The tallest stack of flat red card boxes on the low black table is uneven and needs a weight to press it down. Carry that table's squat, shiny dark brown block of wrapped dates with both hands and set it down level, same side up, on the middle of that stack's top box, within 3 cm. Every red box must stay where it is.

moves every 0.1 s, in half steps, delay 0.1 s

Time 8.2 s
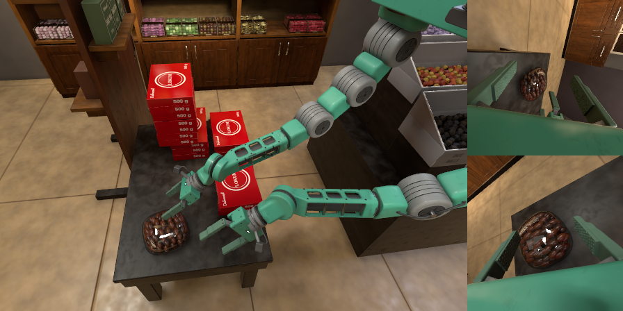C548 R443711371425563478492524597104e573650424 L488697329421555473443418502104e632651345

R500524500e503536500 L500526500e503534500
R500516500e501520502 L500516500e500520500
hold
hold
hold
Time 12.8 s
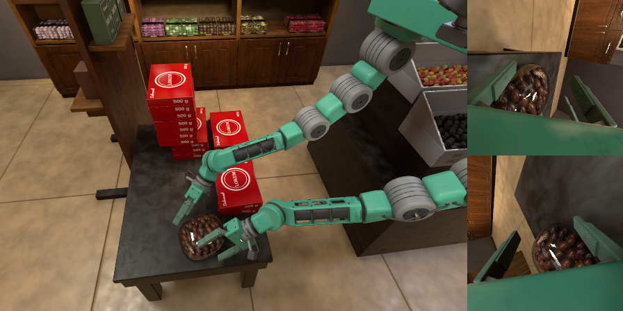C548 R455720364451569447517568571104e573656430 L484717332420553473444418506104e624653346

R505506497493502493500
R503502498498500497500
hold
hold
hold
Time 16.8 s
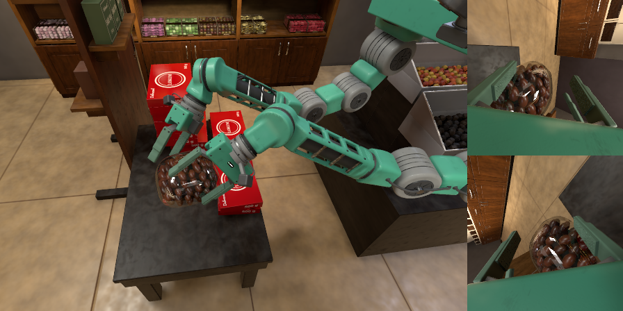C548 R454632363449571450524567570104e563633425 L474627336422556472440421513104e612625349

R488438477484504494500 L457444536515510511500
R493462476 L464466536515510511500
R501478474485502493500 L474486536
R507482473 L483492534
hold
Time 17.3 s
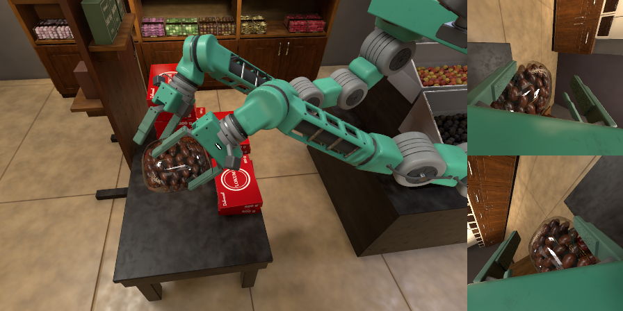C548 R448620365447570452526567569104e558624424 L468616337420555475441421515104e607614348

hold
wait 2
B500499499
B499497498
B499495497
B498494496
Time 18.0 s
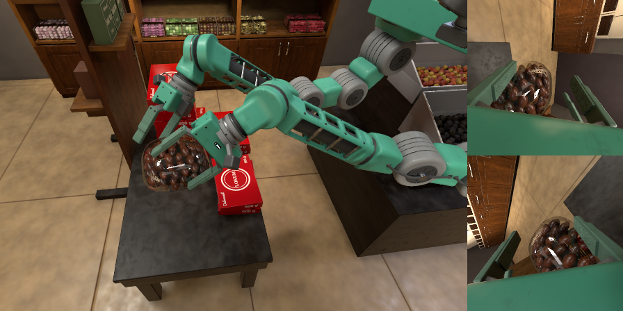C548 R448620366447570453527567569104e558624425 L467615338420555475441421515104e606613349

B498492495
B497491495
B497491495
B496491494
B496490494
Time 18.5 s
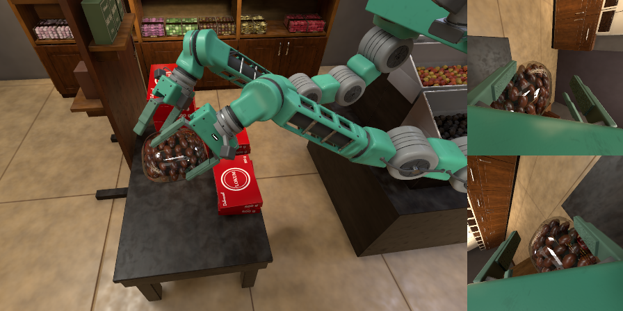C548 R447620374446570454528567569104e558624431 L465615346420555477441421516104e604613355

B496490494
B497490494
B497490494
B497491494
B497493495
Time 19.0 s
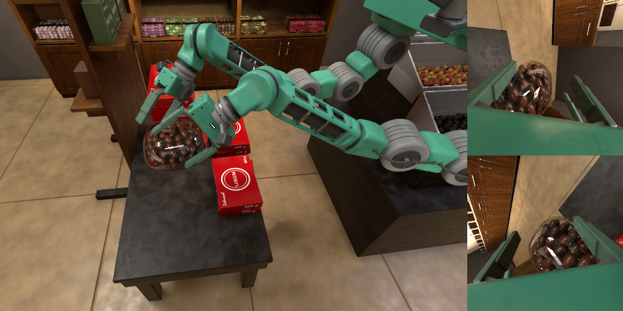C548 R445620384445570455529567568104e557624439 L463615355419555479441421517104e603613361

B498494496
B499495497
R508486467484498494500 B499496498
hold
hold
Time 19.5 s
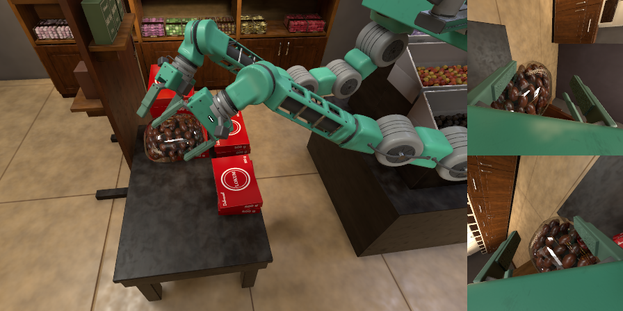C548 R445620389445570455530567568104e557624442 L462615360419555480442421518104e602613364

B500499499
R511488467 B499497498
B498495497
B498493496
B498492495
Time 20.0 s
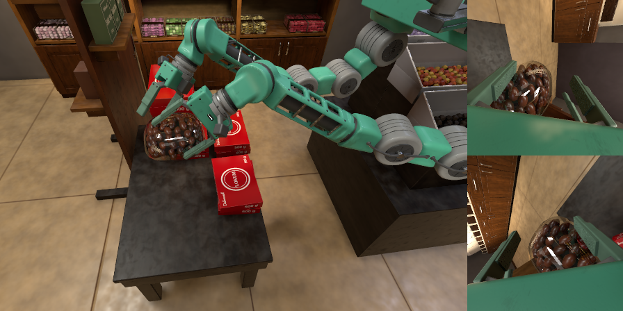C548 R444620392444570455531567568104e557624444 L462615362419555480442421519104e601613366

B497491495
B497491495
B497490494
B497490494
B497490494
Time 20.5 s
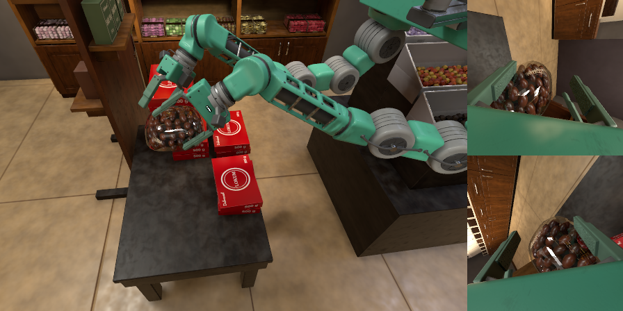C548 R443620401444570457532567567104e557624451 L460616371419555482442421520104e600613372

B497490494
B497490494
B498491495
B498493495
B498494496
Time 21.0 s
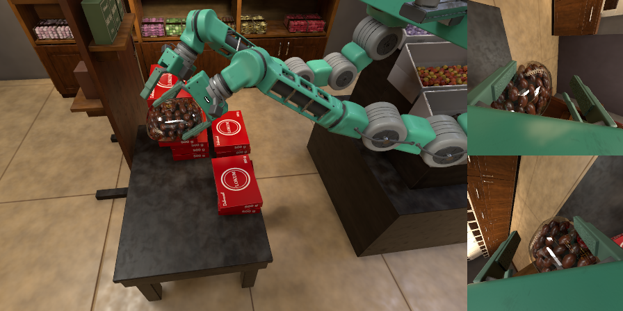C548 R443620409443570458533567566104e557624457 L459616379418555483442421521104e598613377

B498495497
hold
B500499499
B500499499
B500498499
